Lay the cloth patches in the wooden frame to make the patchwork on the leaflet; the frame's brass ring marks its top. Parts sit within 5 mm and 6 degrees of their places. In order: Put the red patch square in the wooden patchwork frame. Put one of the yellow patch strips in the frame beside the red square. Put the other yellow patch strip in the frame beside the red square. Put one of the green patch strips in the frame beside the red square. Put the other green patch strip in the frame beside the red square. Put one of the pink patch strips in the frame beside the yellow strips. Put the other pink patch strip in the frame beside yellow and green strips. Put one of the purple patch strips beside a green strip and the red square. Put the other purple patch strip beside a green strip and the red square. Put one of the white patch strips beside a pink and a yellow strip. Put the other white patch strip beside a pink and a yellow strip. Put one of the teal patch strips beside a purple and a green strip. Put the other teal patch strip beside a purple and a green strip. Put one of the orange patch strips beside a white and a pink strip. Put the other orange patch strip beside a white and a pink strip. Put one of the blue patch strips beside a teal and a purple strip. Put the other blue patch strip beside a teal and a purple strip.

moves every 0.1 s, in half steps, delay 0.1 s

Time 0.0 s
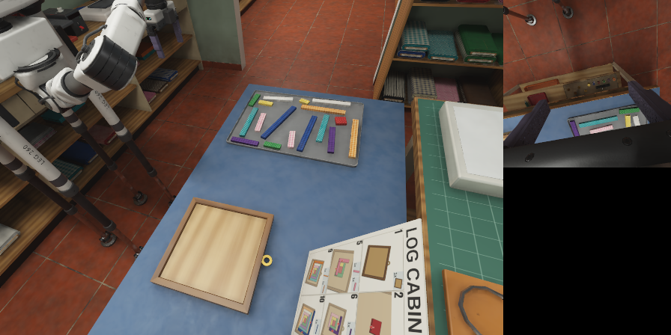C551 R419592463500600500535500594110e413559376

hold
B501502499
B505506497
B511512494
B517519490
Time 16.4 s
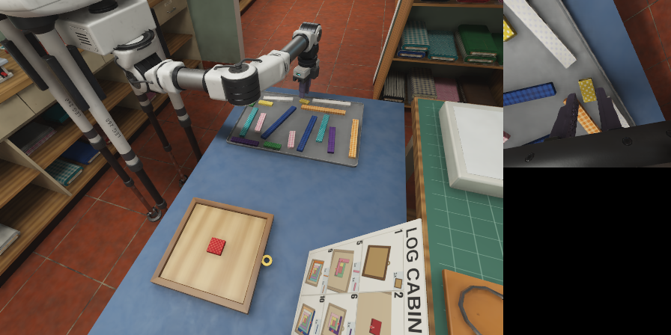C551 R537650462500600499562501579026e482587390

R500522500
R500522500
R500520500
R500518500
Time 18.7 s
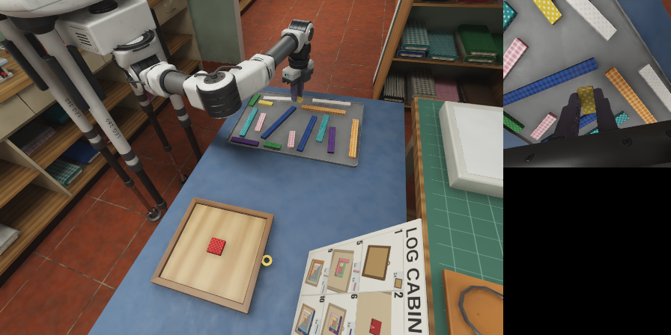C551 R524639440500600499576500565020e466582370

R445500402500522500500
R445502402500522500500
R445500402499522502500
R444500404499522502500
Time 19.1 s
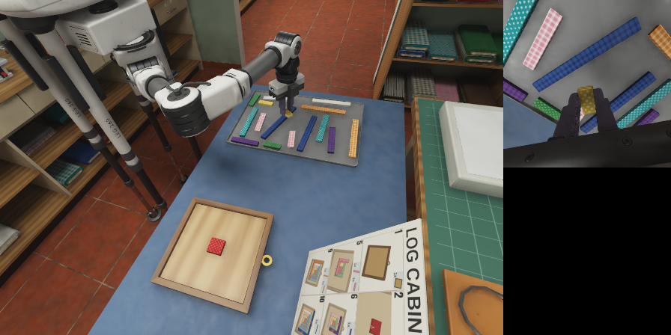C551 R511639416500600499587500550020e448581355

R444500404499522502500
R444500404500522500500
R444500404500522500500
R444500404499522502500
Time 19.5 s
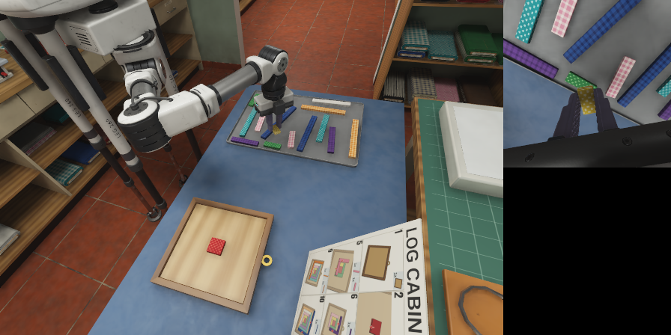C551 R501639399501600499593500537020e426581346

R446500405499522502500
R446500405500522500500
R445500402500522500500
R445500402499522502500
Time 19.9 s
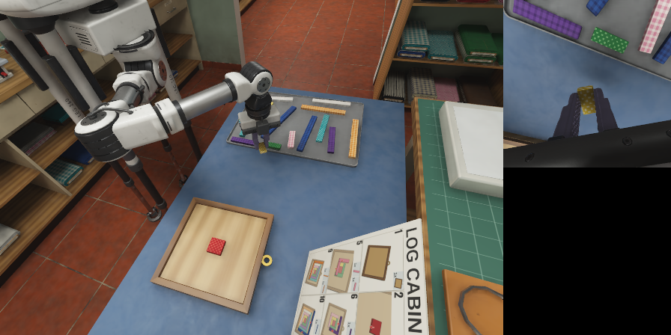C551 R490639378500600500598500522020e405582343

R446500405499522502500
R446500405500522500500
R444500404500522500500e425512508
R445500402500522500500
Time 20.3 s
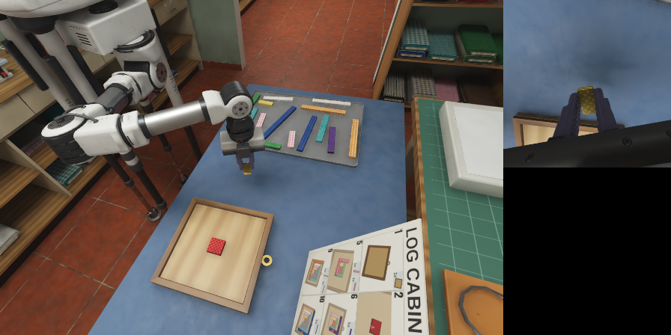C551 R477639355500600500600500504020e388584344

R447500403500522500500
R446500405499522502500
R444500404497522501500
R445500402498522499500
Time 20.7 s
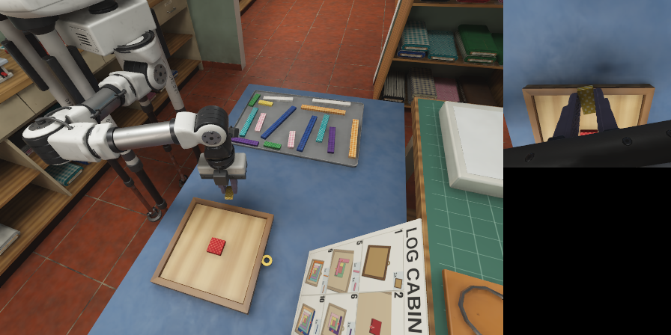C551 R465639334500600500599500488020e377585347

R446502405500522500500
R448506410500520500500
R453510418500518500500
R465512438500512500500
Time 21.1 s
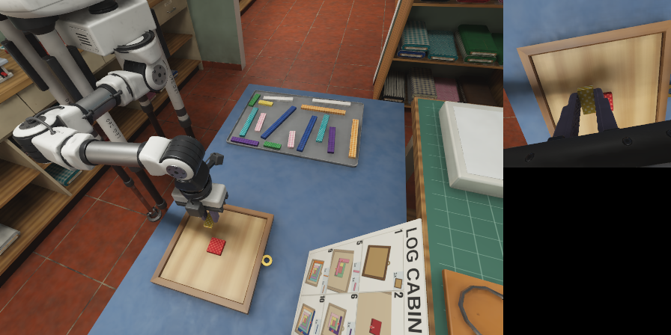C551 R456640318500600501597500475020e370586349

R478512459497508501500
R490508481
R498504495
hold
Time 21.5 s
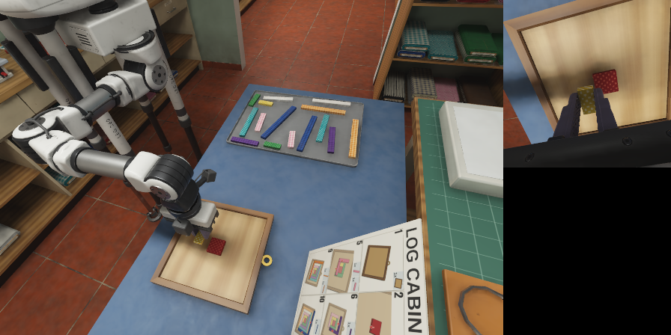C551 R453642312499600499596501472020e370586349

hold
R499512502
R499524502
R497536501
R497538501
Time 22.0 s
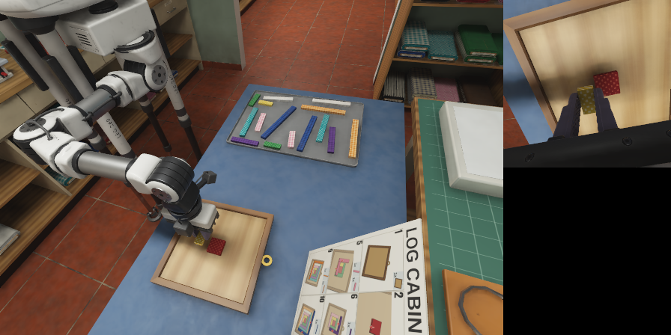C551 R453646313499600499596501472020e369589349

R499532502501500498500
R500522500
R501512498
R503508499
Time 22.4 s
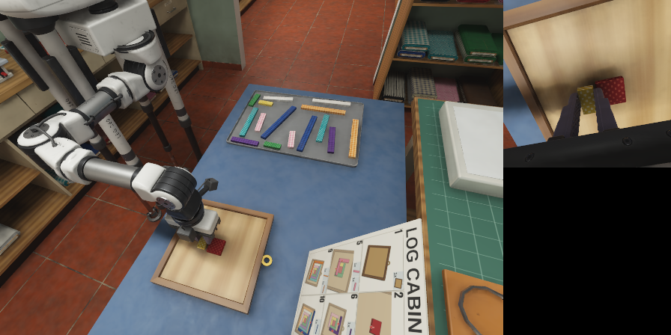C551 R452651313500600500596500472020e369591349

R504504500
hold
hold
hold
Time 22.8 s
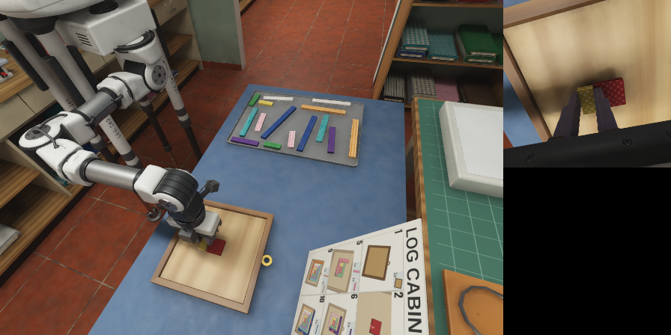C551 R453652313500600500596500472020e369592349

R500500500500500500510
R500500500500500500504
hold
hold
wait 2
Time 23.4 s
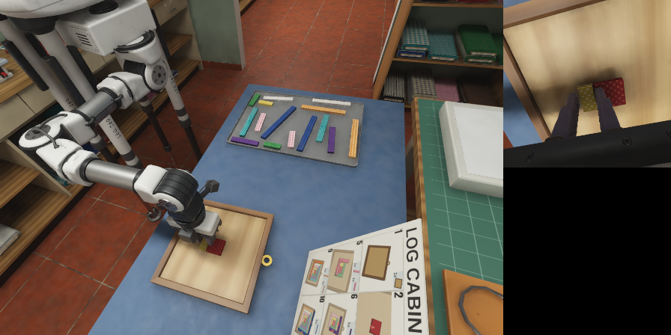C551 R453652313500600500596500472024e369592349

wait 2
R500484504502500501504
R504466512502502501500
R513454538500512500500
R522454567500522500500
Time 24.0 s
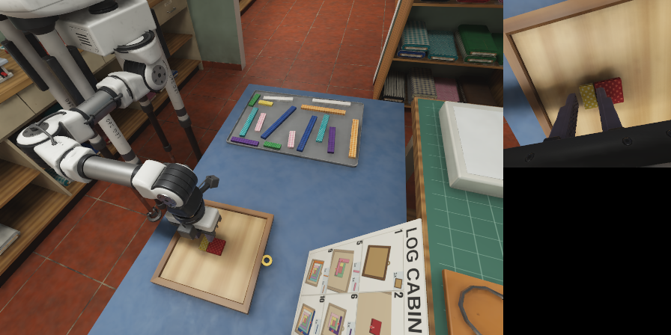C551 R454646316500600500595500468028e369588349

R528466591499530502500e502482501
R531480603499534502500
R534492607500536500500
R536496608500536500500
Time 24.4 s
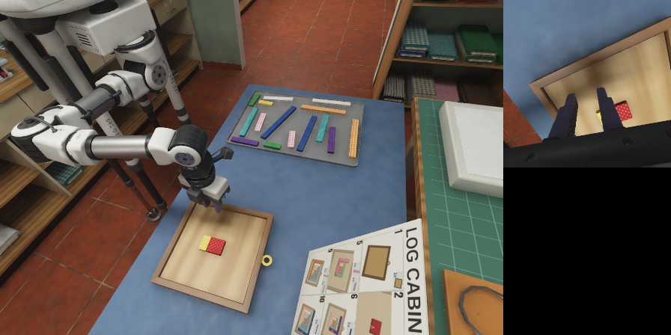C551 R460641337500600499585500447028e370585349

R535498609502536501500
R535500609502536501500
R535500609501536498500
R535500609501536498500
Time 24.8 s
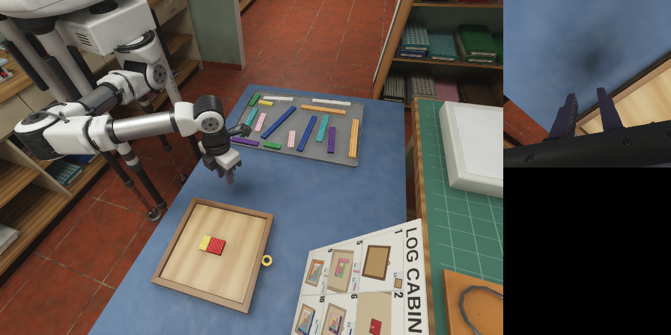C551 R468640360500600499568500427028e378581347

R535500609502536501500e566490486
R536502608502536501500
R536502608500536500500
R533500609500536500500
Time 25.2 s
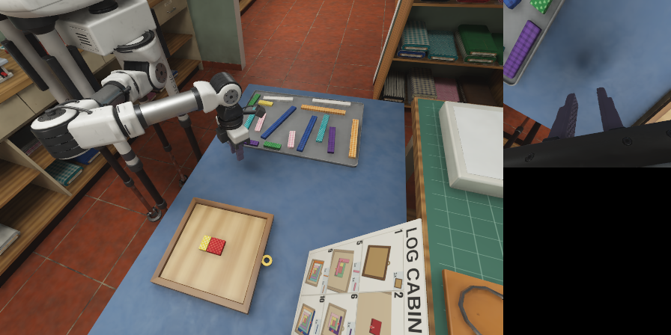C551 R476640386499600499544500410028e393578344

R533500609500536500500
R535500609501536498500
R536500608501536498500
R535500609502536501500e615486521
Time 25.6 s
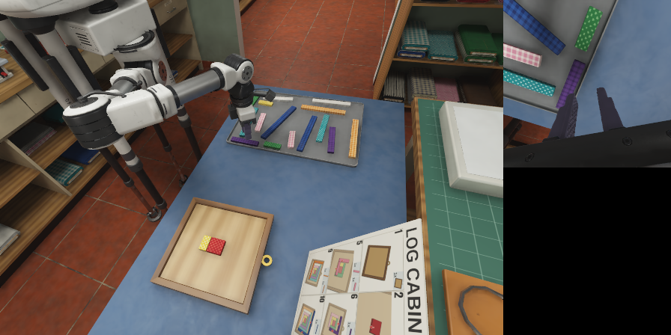C551 R482640406500600499523499403028e415573346

R535500609502538501500e617486531
R535500609501538498500e615484541
R536500608501536498500
R536500608500536500500
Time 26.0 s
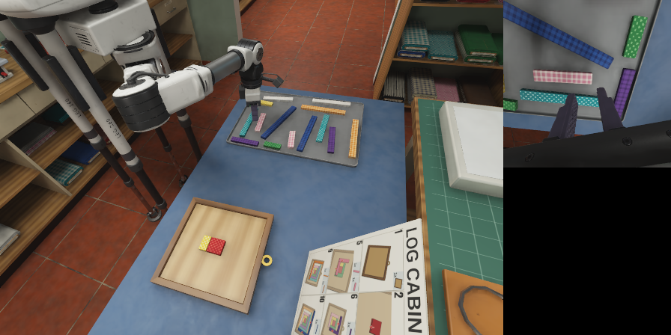C551 R491641432500600500493500400028e440569354

R535502609500536500500
R533502609500536500500
R534506602501534498500
R531512593501530498500
